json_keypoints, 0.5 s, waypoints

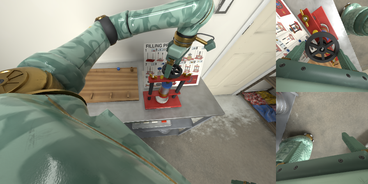R 351 -449 722, 0 0 -100, 0 -100 0, 110. L 481 138 1070, 0 0 -100, -100 1 0, 89. Base. Head 40 55. Camera 124 46 1357, 44 37 -82, 64 -77 0
{"right": {"points": [351.9, -449.1, 841.7, 351.3, -383.9, 721.8, 351.4, -513.9, 721.6]}, "left": {"points": [480.3, 137.8, 1190.5, 426.1, 138.2, 1070.3, 535.3, 137.7, 1070.6]}, "base": [0.0, 0.0, 0.000], "head": [0.695, 0.954]}

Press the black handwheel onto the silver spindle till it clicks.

{"right": {"points": [351.9, -448.9, 841.8, 351.3, -383.7, 721.9, 351.4, -513.7, 721.7]}, "left": {"points": [481.0, 137.4, 1179.9, 432.3, 137.9, 1059.8, 530.4, 137.4, 1060.0]}}
